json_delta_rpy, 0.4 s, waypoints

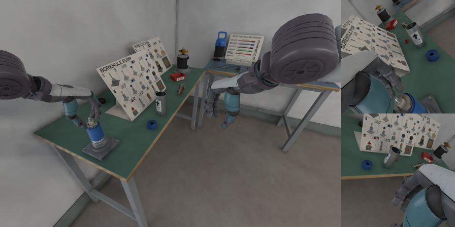R 614 -121 212, -1 1 -100, 91 42 0, 34, tips 21 31 153, 34 85 155, 9 85 154. L 640 340 158, 5 -1 -100, -96 28 -5, 33, tips 21 -32 153, 33 -86 154, 9 -86 154. Base. Camera 252 6 493, 80 6 -60, 7 -100 0

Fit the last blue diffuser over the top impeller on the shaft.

{"right": {"thumb": {"thumb_x": -0.1, "thumb_y": 0.1, "thumb_z": 0.0}, "index": {"index_x": -0.2, "index_y": 0.4, "index_z": 0.0}}, "left": {"position": {"x": 3.3, "y": -4.2, "z": 37.7}, "rotation": {"roll": 0.0, "pitch": 0.0, "yaw": -0.5}, "grip": 0.41, "thumb": {"thumb_x": 0.0, "thumb_y": 10.4, "thumb_z": 1.0}, "index": {"index_x": 0.0, "index_y": -8.2, "index_z": 0.8}, "middle": {"middle_x": 0.0, "middle_y": -8.3, "middle_z": 0.9}}, "base": {"forward": 0.1, "left": 0.0, "turn_left": 0.0}}
